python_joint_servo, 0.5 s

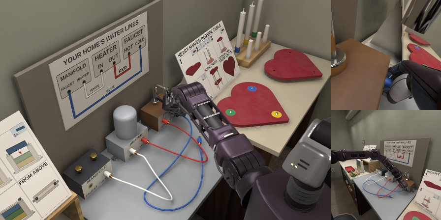R joints -1 98 -93 57 116 -27 129, -15 -764 33, 11 -27 -96, -93 -38 0, 2, tips 12 35 102, 21 51 104, 4 48 103, -8 34 51, -18 34 46. Torso joints 589. Base. Camera 493 278 1056, -31 -69 -65, -92 40 0
arm.servo_j([-0.024, 1.716, -1.631, 0.986, 2.029, -0.465, 2.249])
arm.gripper.move(0.002)
arm.move_thumb(0.012, 0.035, 0.102)
arm.move_index(0.021, 0.051, 0.104)
arm.move_middle(0.004, 0.048, 0.103)
arm.move_ring(-0.008, 0.034, 0.051)
arm.move_little(-0.018, 0.034, 0.046)
torso.move(0.589)
base.move(0.000, 0.000, 0.000)

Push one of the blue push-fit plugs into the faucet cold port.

arm.servo_j([-0.078, 1.760, -1.627, 1.104, 1.942, -0.392, 2.375])
arm.gripper.move(0.034)
arm.move_thumb(0.013, 0.016, 0.104)
arm.move_index(0.020, 0.062, 0.105)
arm.move_middle(0.005, 0.062, 0.105)
arm.move_ring(-0.008, 0.034, 0.056)
arm.move_little(-0.019, 0.034, 0.048)
base.move(0.000, 0.000, -0.001)
